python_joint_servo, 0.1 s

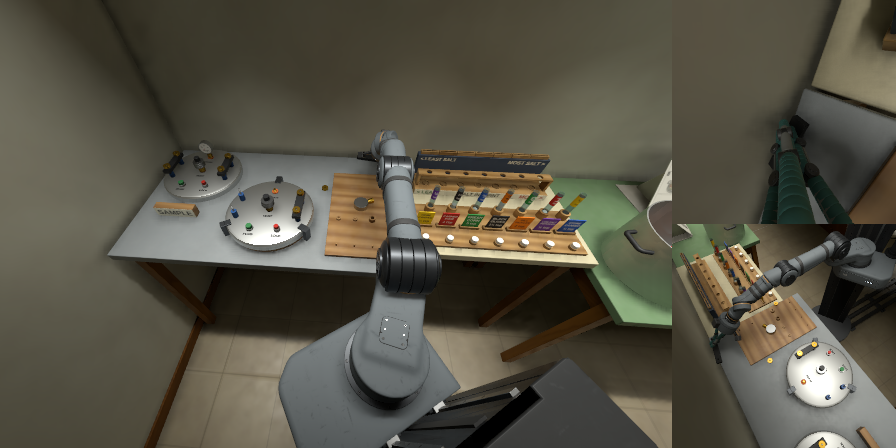R joints 45 -14 85 28 -14 23 33, 785 -509 32, 59 -42 -68, -78 -52 -36, 3. Torso joints 748. Base. Head -28 51. Camera 6 134 756, 55 -30 -78, -47 -88 0
arm.servo_j([0.793, -0.237, 1.490, 0.488, -0.237, 0.406, 0.578])
arm.gripper.move(0.003)
torso.move(0.748)
base.move(0.000, 0.000, 0.000)
head.move(-0.490, 0.893)

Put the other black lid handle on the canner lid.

arm.servo_j([0.845, -0.308, 1.445, 0.594, -0.288, 0.359, 0.665])
arm.gripper.move(0.007)
